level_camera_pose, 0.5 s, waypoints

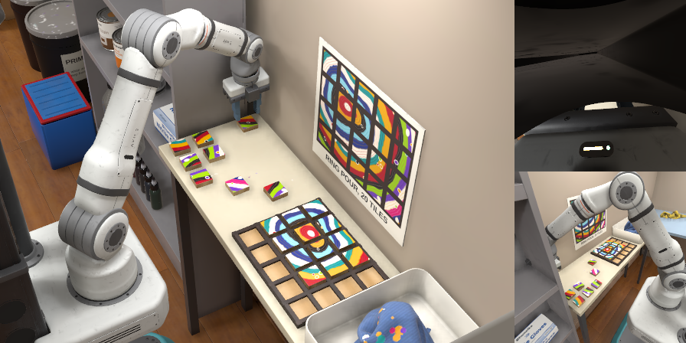R -31 1205 1544, 1 99 12, 89 -6 46, 47. Camera 2057, 0 68 74, 100 0 0
R492801636501599512589494546047

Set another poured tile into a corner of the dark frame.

R492802637501599513589493546047
